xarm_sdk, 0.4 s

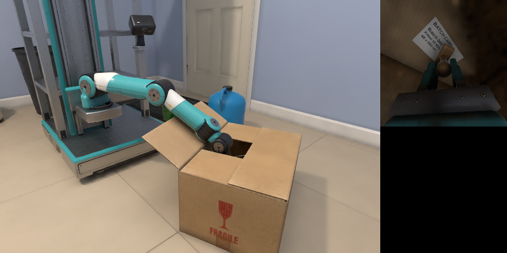R 821 150 78, 13 5 -99, 94 -33 11, 30. Camera 1333 -479 674, -70 60 -39, 65 76 0
arm.set_servo_cartesian([820.9, 150.2, 78.1, 173.8, -5.2, 70.9])
arm.set_gripper_position(270)

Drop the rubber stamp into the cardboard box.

arm.set_servo_cartesian([820.9, 150.2, 77.4, 173.9, -5.2, 70.9])
arm.set_gripper_position(469)
